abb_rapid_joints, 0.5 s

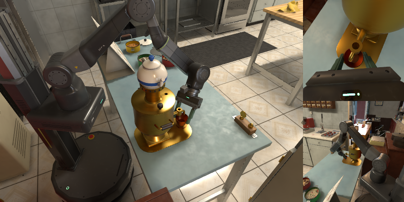R joints -15 63 74 -25 69 148, 591 -13 49, -26 -48 -84, -88 47 0, 58. Torso joints 435. Camera 567 -629 722, -14 72 -68, 99 15 -4
MoveAbsJ [-14.8,63.2,73.5,-25.3,69.4,147.7], vmax, fine, tool0;
g_MoveTo 58.3;
Set_torso [434.9];

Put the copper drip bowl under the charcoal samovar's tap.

MoveAbsJ [-14.7,63.9,73.1,-25.4,69.1,147.7], vmax, fine, tool0;
g_MoveTo 47.2;
